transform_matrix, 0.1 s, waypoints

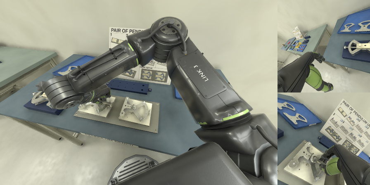R 411 57 54, 8 2 -100, 85 -53 6, 4, tips 15 37 124, 23 56 126, 6 56 125, -10 43 56, -22 42 51. L 420 481 181, 1 0 -100, -96 -26 -1, 80, tips 15 1 124, 24 -95 125, 7 -94 125, -10 -40 66, -22 -39 60. Base. Camera 96 -23 408, 64 -23 -73, -33 -94 0
right matrix: 0.524 0.848 0.077 0.411 0.850 -0.527 0.015 0.057 0.053 0.057 -0.997 0.054; gripper: 0.004; thumb: 0.015 0.037 0.124; index: 0.023 0.056 0.126; middle: 0.006 0.056 0.125; ring: -0.010 0.043 0.056; little: -0.022 0.042 0.051
left matrix: 0.264 -0.965 0.007 0.420 -0.965 -0.264 -0.005 0.481 0.006 -0.005 -1.000 0.181; gripper: 0.080; thumb: 0.015 0.001 0.124; index: 0.024 -0.095 0.125; middle: 0.007 -0.094 0.125; ring: -0.010 -0.040 0.066; little: -0.022 -0.039 0.060
base: 0.000 0.000 0.000

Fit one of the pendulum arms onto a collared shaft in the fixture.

right matrix: 0.524 0.848 0.076 0.411 0.850 -0.527 0.018 0.057 0.056 0.055 -0.997 0.047; gripper: 0.000; thumb: 0.016 0.049 0.120; index: 0.023 0.051 0.124; middle: 0.005 0.050 0.122; little: -0.021 0.042 0.050
left matrix: 0.260 -0.966 0.008 0.420 -0.966 -0.260 0.000 0.481 0.002 -0.008 -1.000 0.181; gripper: 0.081; index: 0.024 -0.096 0.125; little: -0.021 -0.039 0.059
base: 0.000 -0.001 0.001
